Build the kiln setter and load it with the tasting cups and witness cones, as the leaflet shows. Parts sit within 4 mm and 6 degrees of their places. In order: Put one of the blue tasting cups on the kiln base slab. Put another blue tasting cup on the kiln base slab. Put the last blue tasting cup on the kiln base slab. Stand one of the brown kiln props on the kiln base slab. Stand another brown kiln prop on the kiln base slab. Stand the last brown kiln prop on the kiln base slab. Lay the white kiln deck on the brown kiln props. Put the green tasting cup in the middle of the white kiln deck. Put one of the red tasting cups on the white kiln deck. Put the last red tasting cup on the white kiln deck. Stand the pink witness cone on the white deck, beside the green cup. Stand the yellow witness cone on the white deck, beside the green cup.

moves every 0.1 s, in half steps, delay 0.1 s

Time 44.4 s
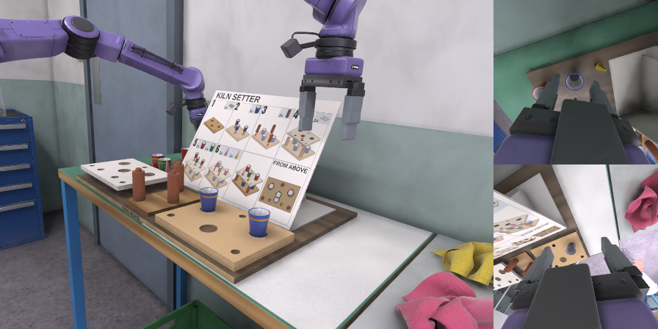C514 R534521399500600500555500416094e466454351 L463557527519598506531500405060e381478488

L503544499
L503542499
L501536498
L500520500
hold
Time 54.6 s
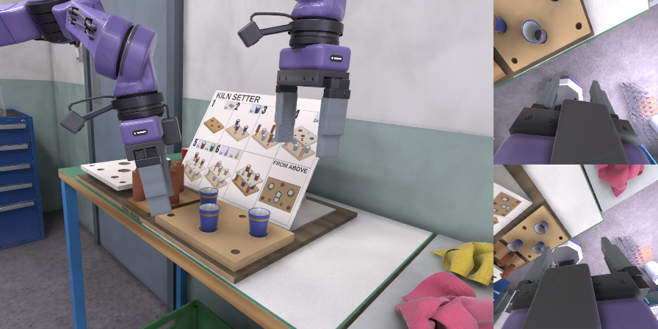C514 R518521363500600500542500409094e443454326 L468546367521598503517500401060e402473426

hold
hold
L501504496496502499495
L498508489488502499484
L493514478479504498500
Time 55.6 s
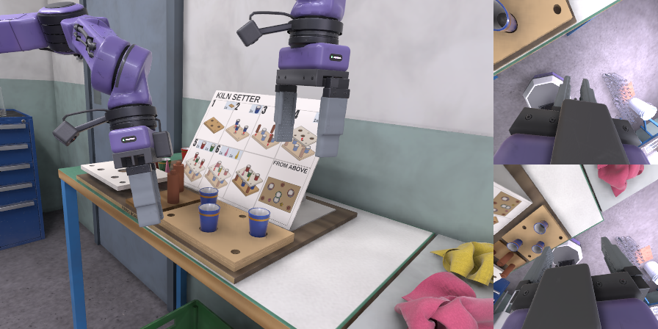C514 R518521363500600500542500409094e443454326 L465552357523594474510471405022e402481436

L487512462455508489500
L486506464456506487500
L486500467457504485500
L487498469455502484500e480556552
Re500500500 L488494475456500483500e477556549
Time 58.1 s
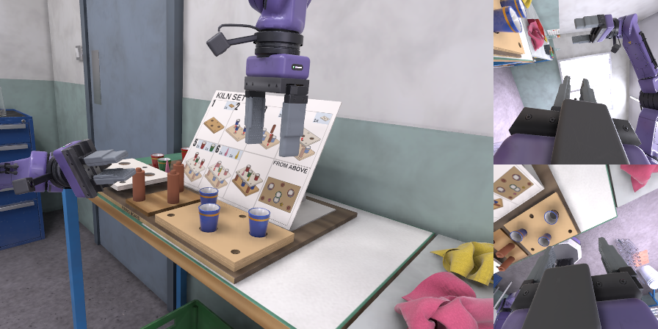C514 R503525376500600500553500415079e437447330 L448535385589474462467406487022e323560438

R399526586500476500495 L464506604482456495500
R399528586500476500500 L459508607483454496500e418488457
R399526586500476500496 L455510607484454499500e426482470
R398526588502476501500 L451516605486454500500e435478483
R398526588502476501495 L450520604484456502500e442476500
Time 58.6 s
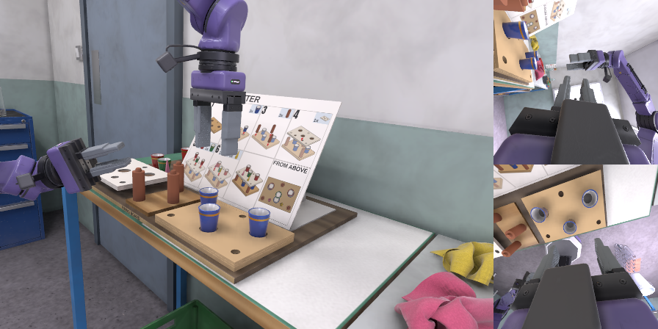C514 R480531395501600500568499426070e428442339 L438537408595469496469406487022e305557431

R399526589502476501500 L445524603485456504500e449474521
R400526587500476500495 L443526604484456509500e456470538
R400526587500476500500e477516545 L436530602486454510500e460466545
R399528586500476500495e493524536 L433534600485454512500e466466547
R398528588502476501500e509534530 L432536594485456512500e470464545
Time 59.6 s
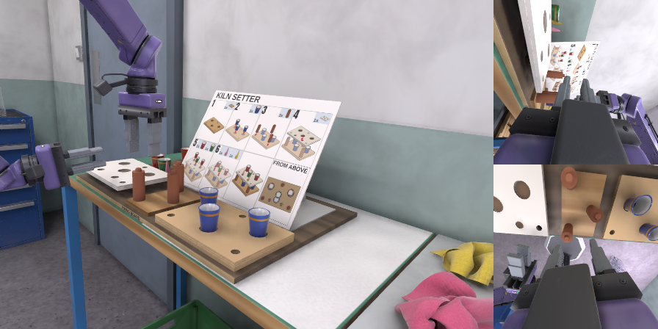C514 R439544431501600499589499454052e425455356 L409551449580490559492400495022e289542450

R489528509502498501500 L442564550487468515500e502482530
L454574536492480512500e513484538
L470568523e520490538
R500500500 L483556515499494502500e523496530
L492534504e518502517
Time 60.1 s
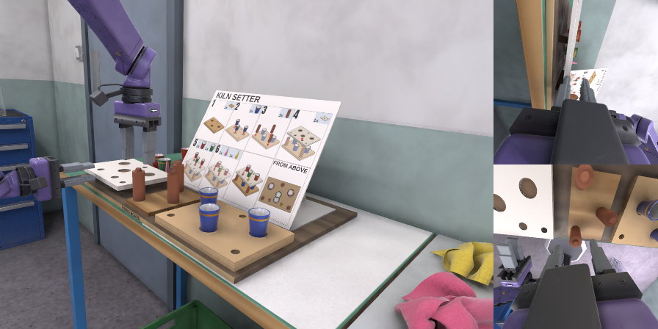C514 R437547433500600500589500455052e427458356 L399564457571500571500400500022e291538458

hold
L501504498499500502500
hold
hold
hold
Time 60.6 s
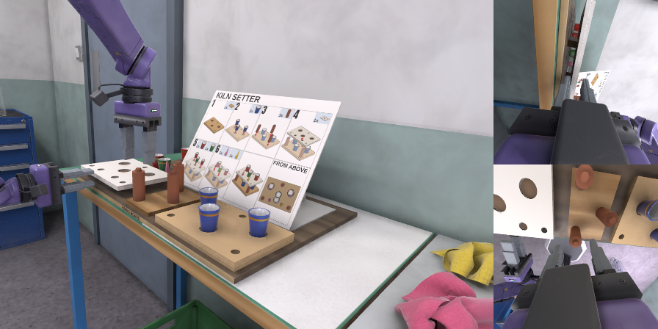C514 R437547433500600500589500455052e427458356 L399566457570500571500400500022e293538459

hold
R500516500e509514501
R498534499e516526501
R498558499e517538507
R500572500e518546509
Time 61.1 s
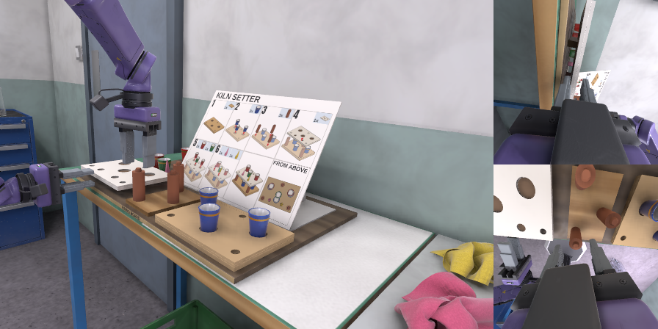C514 R437552432500600500589500455052e429462357 L399566457570500571500400500022e293538459

R500570500e518548509
R497558501e516542506
R499534502
hold
R500502500
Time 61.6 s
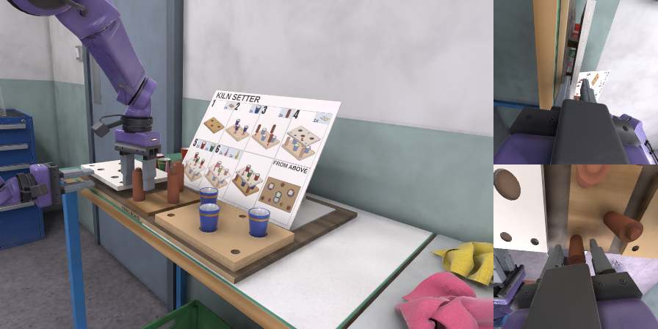C514 R437563433500600500589500455052e431470358 L399566457570500571500400500022e293538459

hold
R499500497500500500460
R501500498500500500460
R500500500500500500460
R500498500500500500473
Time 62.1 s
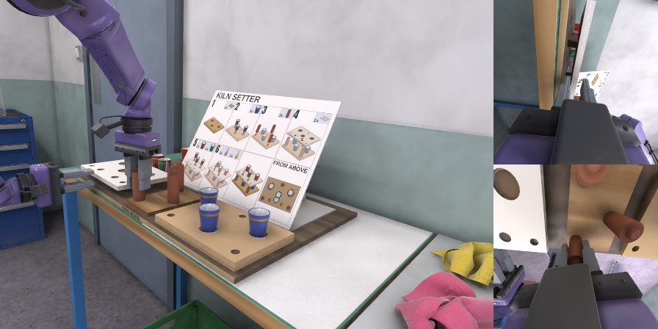C514 R437563433500600500589500455027e432470358 L399566457570500571500400500022e293538459

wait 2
R500492500
R500480500
R506460494
R516444484
R536440464
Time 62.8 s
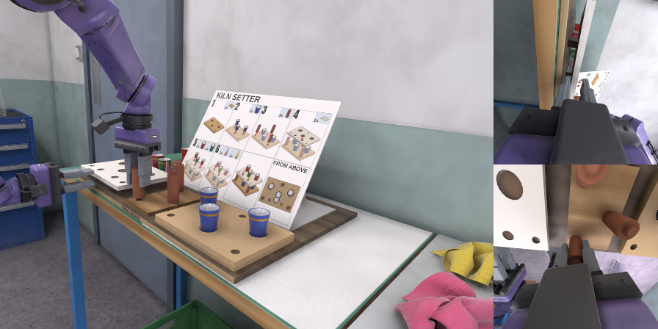C514 R438559432500600500589500455027e432466356 L399566457570500571500400500022e293538459

R559452441
R577464424e541470429
R584474414e542476422
R582480418e539484427
R572488425e531488436
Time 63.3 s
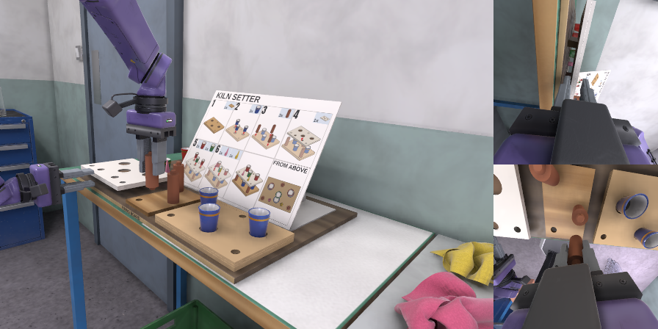C514 R452550418500600500589500455027e439459341 L399566457570500571500400500022e293538459

R554502445
R532518466
R516524484
hold
hold
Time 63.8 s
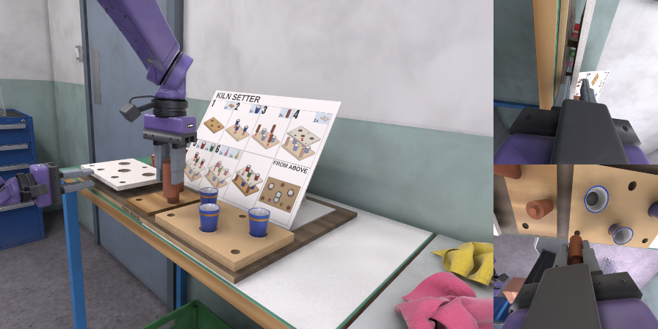C514 R461552409500600500589500455027e443460336 L399566457570500571500400500022e293538459

R500500500
hold
hold
hold
hold
R500512500
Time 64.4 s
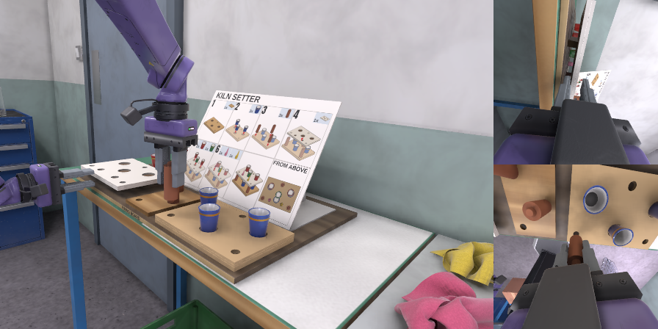C514 R461552409500600500589500455027e443460336 L399566457570500571500400500022e293538459

R501526498
R501536498
R501536498
R501532498
R501528498
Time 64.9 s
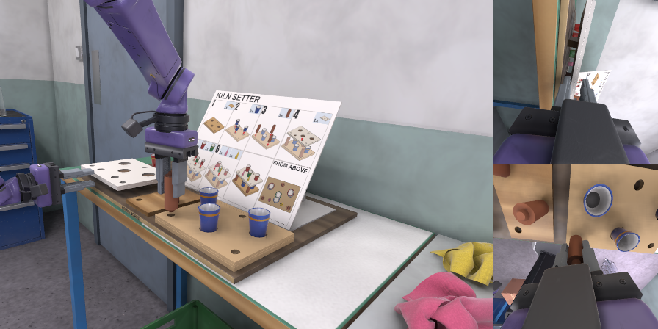C514 R462559408500600500589500455027e444463338 L399566457570500571500400500022e293538459

R500518500
R500508500
hold
hold
R500500500500500500525
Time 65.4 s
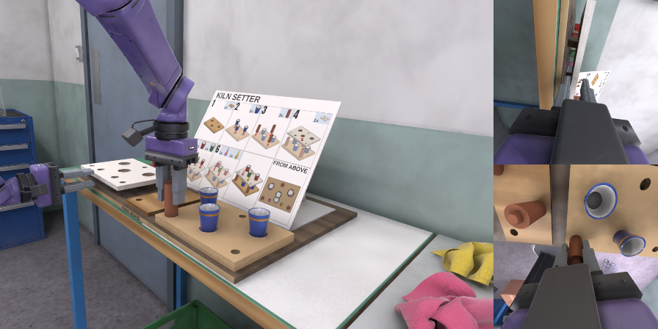C514 R462561408500600500589500455027e444464338 L399566457570500571500400500022e293538459

hold
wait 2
R500498500
R500486500
R500470500
R500448500e497478483
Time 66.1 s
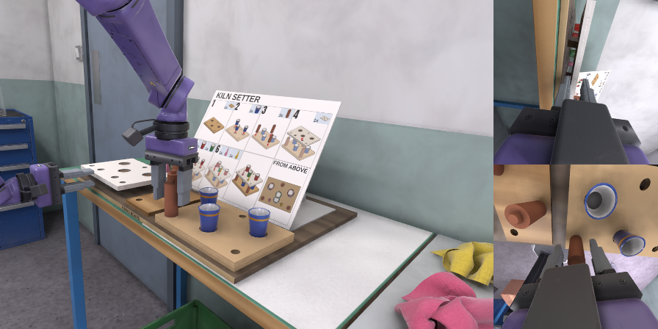C514 R462560409500600500589500455052e444463338 L399566457570500571500400500022e293538459

R498430503e494472484
R494418523e487474498
R492418548
R486440578
R483468597
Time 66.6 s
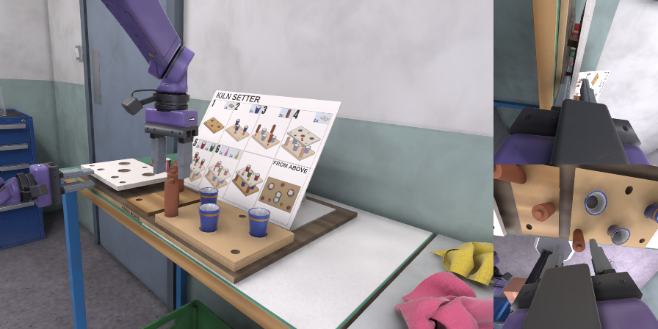C514 R461545413500600500589500455052e440458340 L399566457570500571500400500022e293538459

R480498598
R484514585
R489526555
R494530530
R499524509
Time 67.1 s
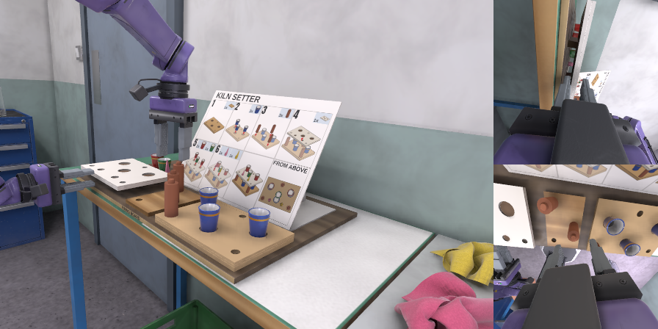C514 R457545431500600499589500455052e434468354 L399566457570500571500400500022e293538459

hold
hold
hold
hold
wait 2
R502516501
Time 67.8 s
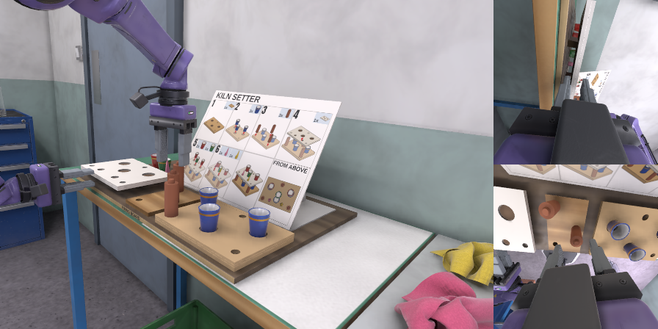C514 R457547432500600500589500455052e434468355 L399566457570500571500400500022e293538459

R502534501
R500560500e507534507
R501572498e509542508
R501570498
R503556499
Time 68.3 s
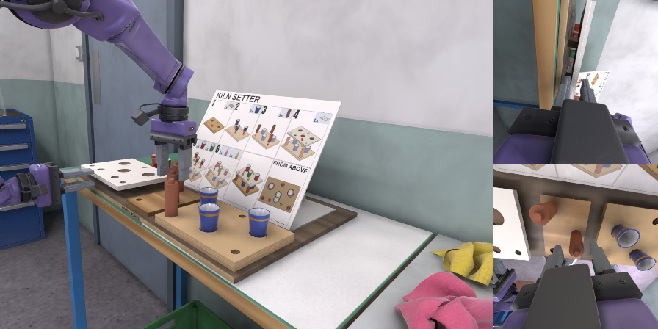C514 R458559432500600500589500455052e435475356 L399566457570500571500400500022e293538459

R502534501
hold
hold
hold
R498500499500500500460
R500500500500500500460
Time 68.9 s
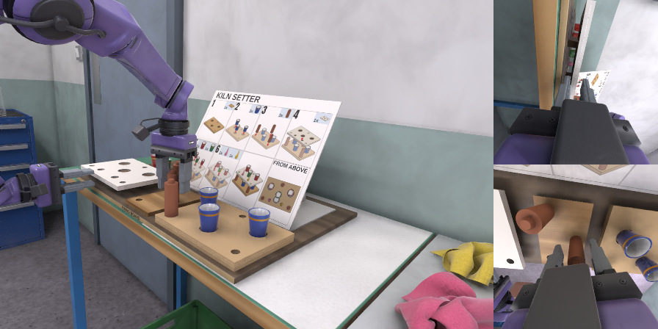C514 R458563432500600500589500455052e435478357 L399566457570500571500400500022e293538459

R500500500500500500460
R500500500500500500490
R500496500500500500490
R500484500500500500490
R501466498
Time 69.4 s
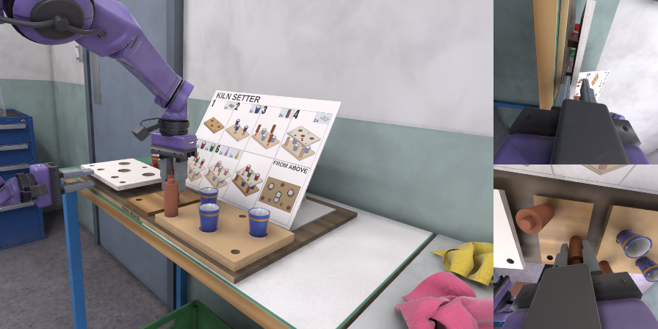C514 R458563432500600500589500455027e435478357 L399566457570500571500400500022e293538459

R504440491
R513420477
R532414452
R549424427e531442429
R564444405e539450413
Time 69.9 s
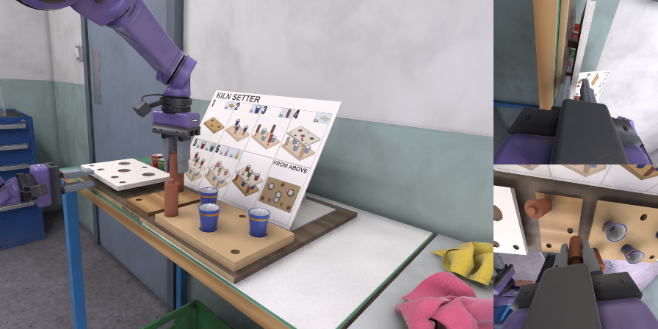C514 R462548425500600500589500455027e438466349 L399566457570500571500400500022e293538459

R569462394e540462409
R573476388e535470408
R574486386e531480410
R574498386e527490412
R574508386e525498416
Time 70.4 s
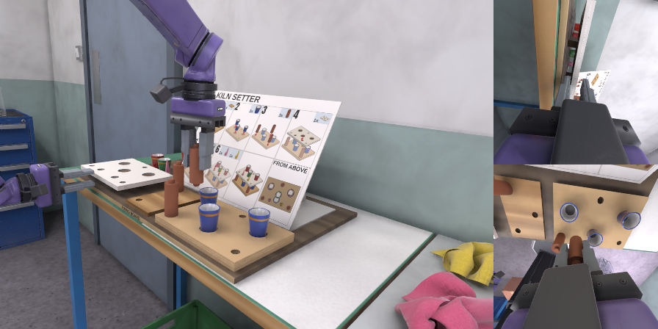C514 R478542402500600500589500455027e446460329 L399566457570500571500400500022e293538459

R575516389e524506422
R572522392e520512427
R566528402e516518436
R555534414e514522447
R536538442
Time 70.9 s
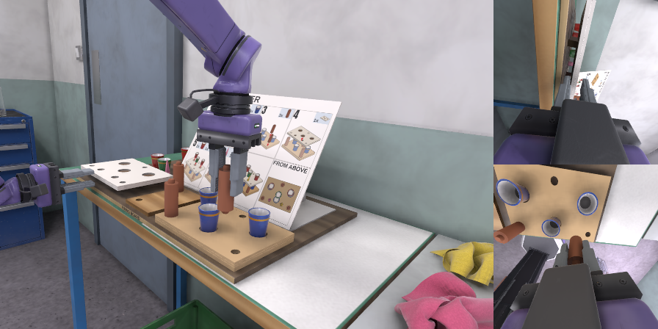C514 R493547379500600500589500455027e450462313 L399566457570500571500400500022e293538459

R521538468
R507526490
R502512497
hold
hold
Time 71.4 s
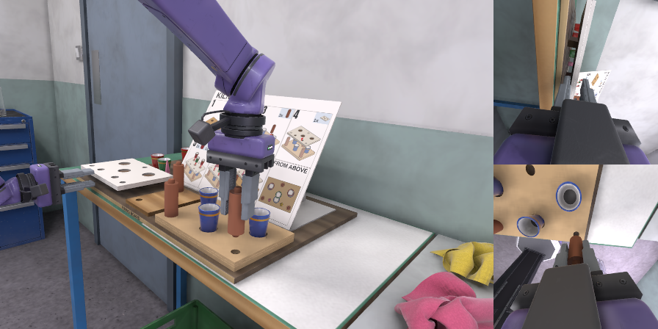C514 R496552375500600500589500455027e451465311 L399566457570500571500400500022e293538459

hold
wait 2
R500512500
R501524498
R501536498
R503536499
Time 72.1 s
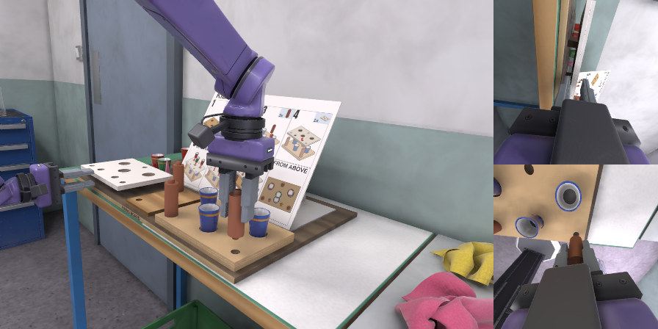C514 R496555374500600500589500455027e452467312 L399566457570500571500400500022e293538459

R500534500
R500526500
R498516499
hold
R500502500
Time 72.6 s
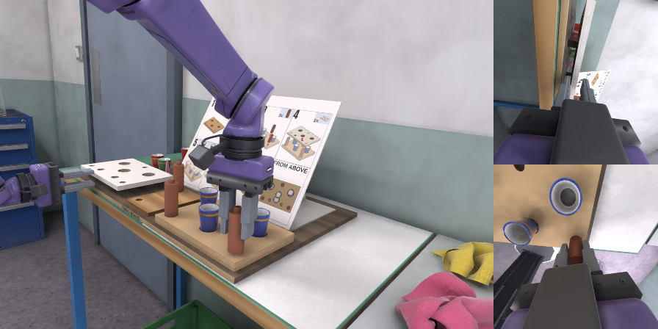C514 R496561374500600500589500455027e452469313 L399566457570500571500400500022e293538459

hold
hold
R500500500500500500525
hold
hold
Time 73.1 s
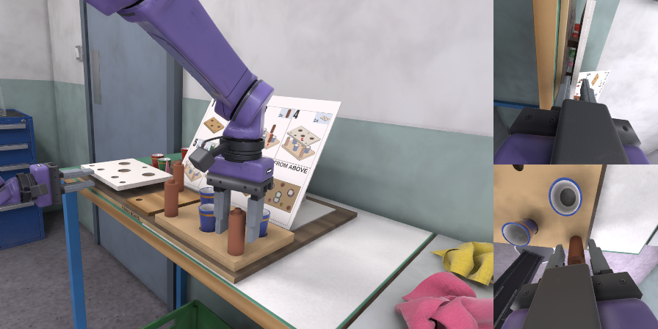C514 R496561374500600500589500455052e453469313 L399566457570500571500400500022e293538459

hold
R500496500
R500484500
R500466500
R497442501e493476486
R494422508
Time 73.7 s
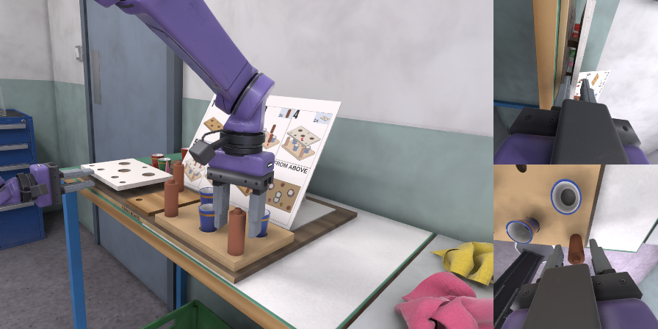C514 R496556374500600500589500455052e452467312 L399566457570500571500400500022e293538459

R483412532504500498500
R470418562508500496500
R456444591512500493500
R448472610514500493500e489484545
R444492619516500494500e490496554
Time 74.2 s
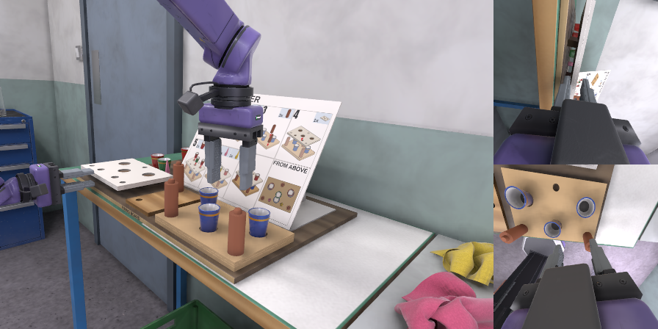C514 R490541389504600506589500455052e448459316 L399566457570500571500400500022e293538459

R443500621517500492500e489500560
R443502621517500492500e485500565
R441500620517500492500e481502567
R441500620517500492500e479504570
R443500621517500492500e474506571
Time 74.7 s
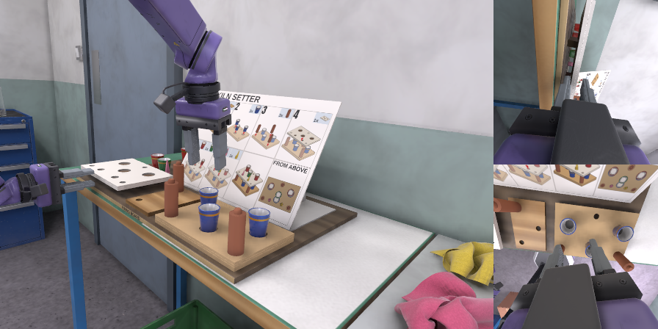C514 R477542415509598518589500454052e445459331 L399566457570500571500400500022e293538459

R443500621518500491500e471510575
R443500621518500491500e468514577
R443500621518500491500e463518576
R444500619517500492500e459522579
R448506610516500491500e459528571
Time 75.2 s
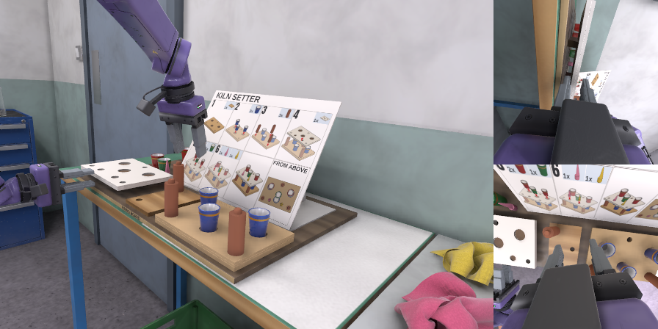C514 R465542439515595529589500454052e439462344 L399566457570500571500400500022e293538459

R455512592514500493500
R469522564511500495500
R485528533
R497524512
hold
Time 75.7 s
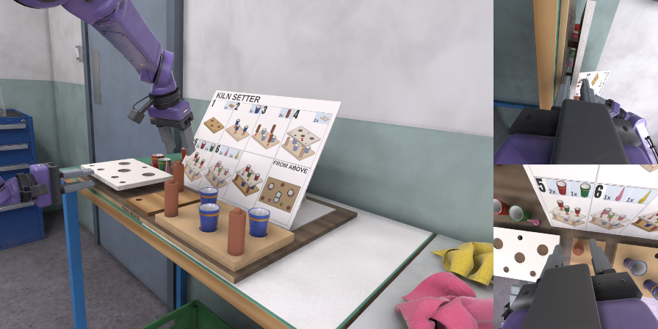C514 R458546455518592536589500454052e432468357 L399566457570500571500400500022e293538459

hold
hold
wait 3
R500516500
R500534500
R501558498
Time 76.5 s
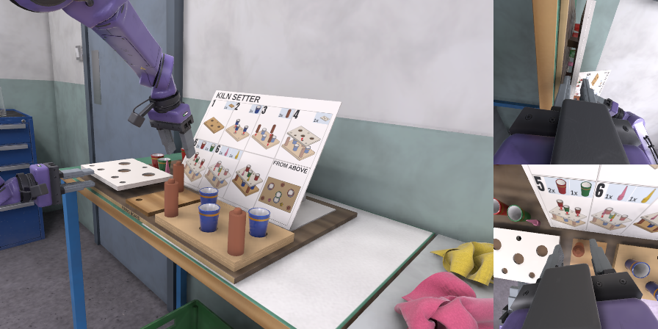C514 R458548455518591536589500454052e432470358 L399566457570500571500400500022e293538459

R503572499
R501570498 L500500500
R501558498
R501534498
hold
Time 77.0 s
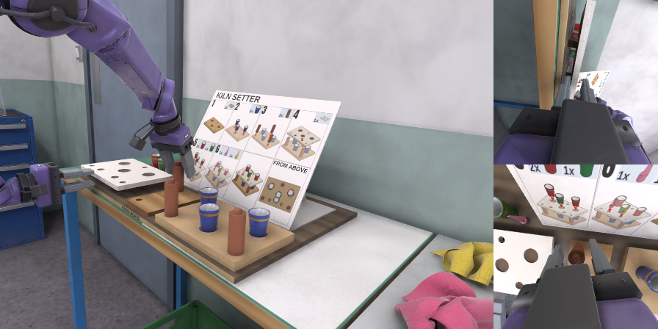C514 R458562455518591536589500454052e432477360 L399566457570500571500400500022e293538459

hold
hold
R500498500500500500460
R500498500500500500460
R500500500500500500460
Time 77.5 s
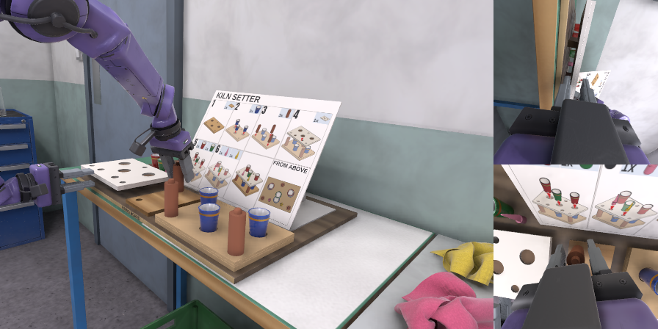C514 R458563455518591536589500454027e432477360 L399566457570500571500400500022e293538459

R500500500500500500490
R500492500500500500490
R500478500500500500490
R506456494
R517438482e516462470
R537430462
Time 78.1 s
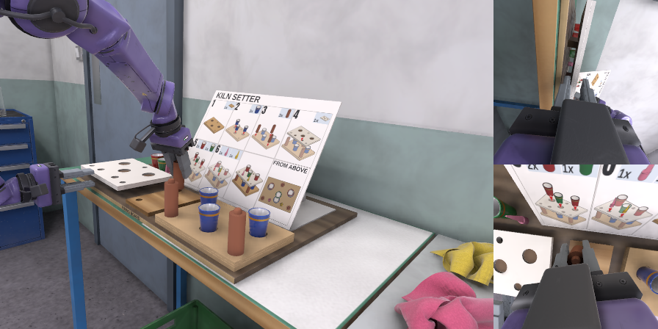C514 R459558455518591536589500454027e432473359 L399566457570500571500400500022e293538459

R562436440
R580448424
R588458415
R591468412
R592480410e542494422
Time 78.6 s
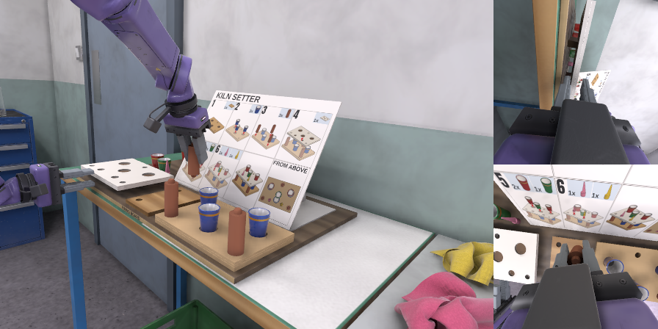C514 R473546440518591537589500454027e441465344 L399566457570500571500400500022e293538459

R593492411e540506426
R595504409e538516429
R588514415e532522437
R578522423
R560530444
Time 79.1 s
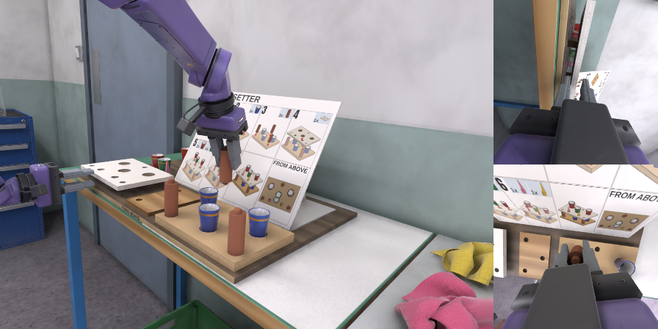C514 R494546421518591536589501455027e449468329 L399566457570500571500400500022e293538459

R537534467
R514532486
hold
R501506498
hold
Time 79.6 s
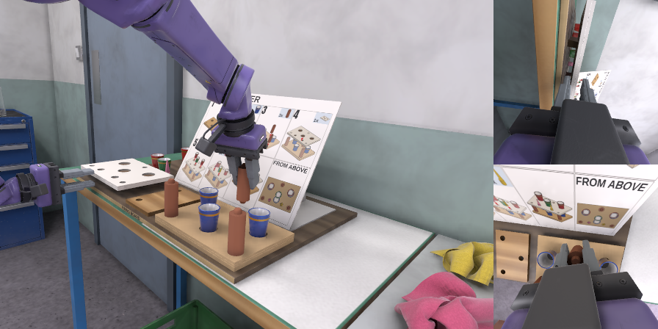C514 R500552415518591536589500454027e451472327 L399566457570500571500400500022e293538459

hold
hold
hold
hold
R500512500 L506500509
R501524498 L514500519e517496518
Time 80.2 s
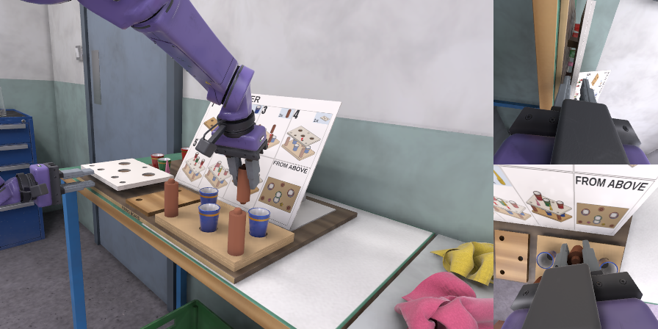C514 R500552415518591536589500454027e451472327 L399566457570500571500400500022e293538459

R501536498 L526500529e529494532
R501538498 L534500535e540492541
R499536497 L539500538e544492542
R499528497 L540498541e544490542
R498518499 L536498539e542488538
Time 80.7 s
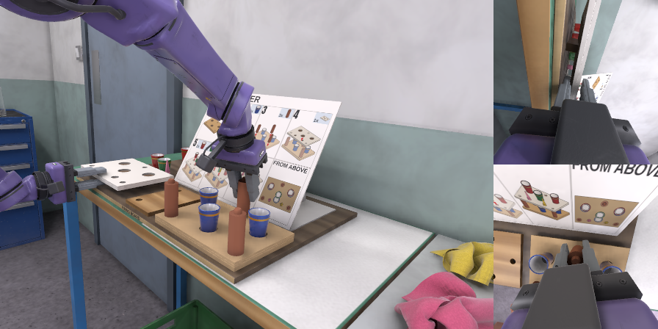C514 R500560414518591536589500454027e452476328 L406567465570500571500400500022e301537467

L531500533e537488535
L520500521e524490521
hold
hold
R500500500 L500500500
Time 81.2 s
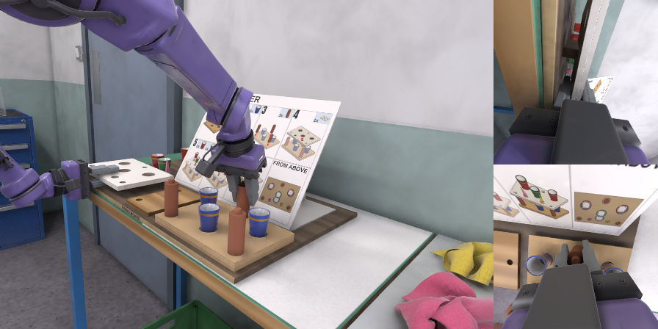C514 R500561414518591536589500454027e452476328 L411567469570500571500400500022e306535471

hold
R500500500500500500525 L500500500500500500478
hold
L500498500
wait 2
Le516490516
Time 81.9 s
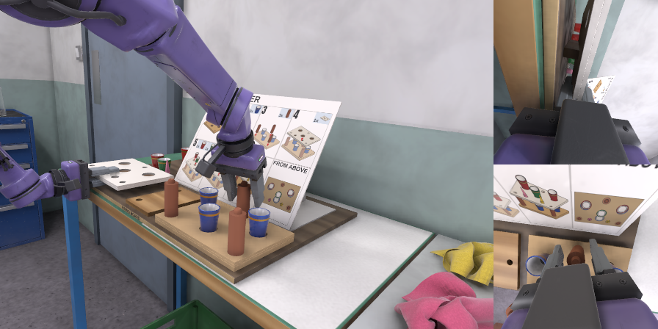C514 R500561414518591536589500454052e452476328 L411567469570500571500400500016e306535471

Le530482530
Le542474538
Le543472536
Le543472533
Le540474530
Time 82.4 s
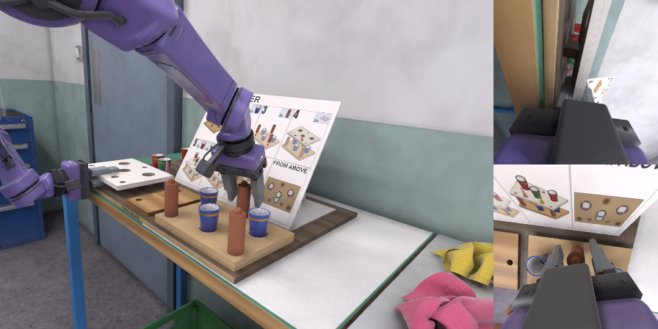C514 R500561415518591536589500454052e452476328 L410567469570500572500400500017e314530478

Le541476525
Le539474524
Le540474522
R500494500 L501492498e535476519
R500482500 L501476498
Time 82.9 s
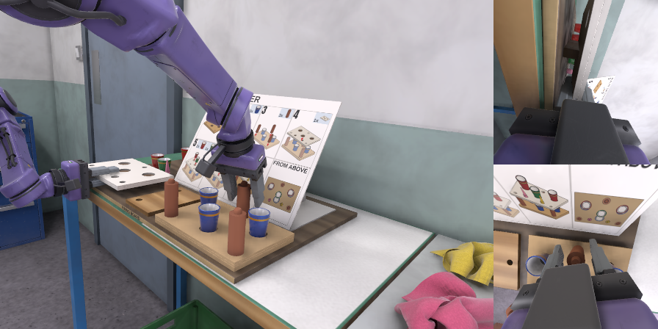C514 R500561415518591536589500454052e452476328 L410567469570501572500400501017e322525483

R501460498 L505456496
R501436496 L511434491
R503416488 L524422475
R516406470503496499500e500462454 L546420454
R532410445506492499500e505472431 L566426434
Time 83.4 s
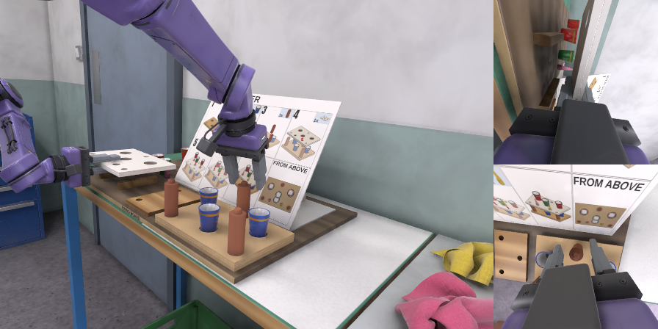C514 R501547413519591537589500455052e451469324 L414555466570502572501400501017e325522485

R548430421508488498500e510490413 L582432418
R557454404509486497500e512506407 L589438410
R562472397509484497500 L592446405
R564486394511484495500 L593456404e602566431
R564500394509484497500 L595466402e602560419
